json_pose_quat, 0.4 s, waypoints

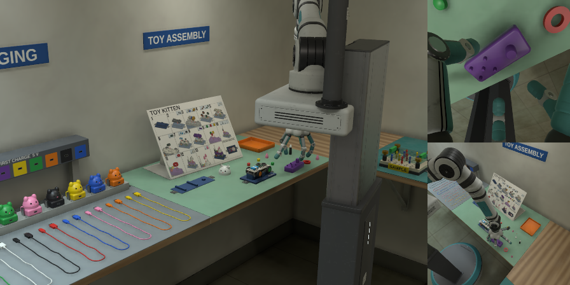R 254 -444 69, 0 1 -100, -99 16 0, 80, tips 0 -48 146, 113 -37 129, 28 39 146, -28 39 146, -105 -34 136. Base. Camera -467 1634 811, 45 -84 -30, -88 -47 0
{"arm": {"position": [0.254, -0.444, 0.069], "rotation": [0.002, -0.647, 0.762, 0.004], "gripper": 0.080, "thumb": [0.000, -0.048, 0.146], "index": [0.113, -0.037, 0.129], "middle": [0.028, 0.039, 0.146], "ring": [-0.028, 0.039, 0.146], "little": [-0.105, -0.034, 0.136]}, "base": [0.000, 0.000, 0.000]}

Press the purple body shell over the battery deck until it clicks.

{"arm": {"position": [0.255, -0.444, 0.067], "rotation": [0.000, -0.647, 0.763, 0.002], "index": [0.113, -0.036, 0.129], "little": [-0.110, -0.036, 0.131]}}
